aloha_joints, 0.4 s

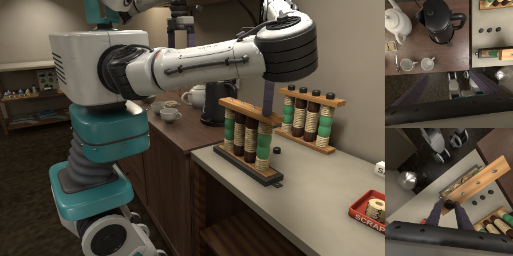R joints 110 63 -91 109 105 -104 -83, 407 -309 222, -1 0 -100, 77 64 -1, 37. L joints 127 35 -96 99 123 -100 66, 400 141 314, 0 0 -100, 0 -100 0, 128. Torso joints 347. Base. Camera -153 -771 443, 51 78 -37, 83 -56 -2
[2.217, 0.606, -1.677, 1.731, 2.138, -1.745, 1.149, 1.00, 1.926, 1.105, -1.584, 1.901, 1.828, -1.811, -1.445, 0.29, 0.347, 0.000, 0.000, 0.000]

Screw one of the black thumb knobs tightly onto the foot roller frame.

[2.216, 0.606, -1.677, 1.732, 2.138, -1.745, 1.149, 1.00, 1.921, 1.110, -1.576, 1.913, 1.821, -1.807, -1.953, 0.00, 0.347, 0.000, 0.000, 0.000]
